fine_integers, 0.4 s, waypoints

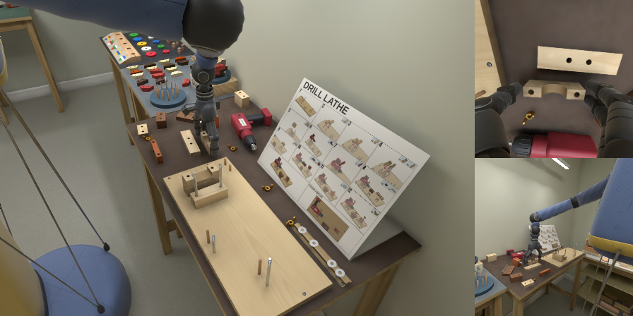R 681 -200 35, 0 0 -100, 16 99 0, 119, tips 0 -72 177, 15 70 179, -15 70 179. Base. Camera 244 -1098 749, 41 66 -63, 85 -53 0
68091,-19955,3469,-2490,-31287,38,11924,0,-7176,17691,1517,6993,17861,-1517,7003,17855,0,0,0

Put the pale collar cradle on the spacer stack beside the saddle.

68043,-19928,3175,-2524,-31271,-67,11909,0,-7172,17686,1517,7030,17856,-1517,7040,17850,4,7,0
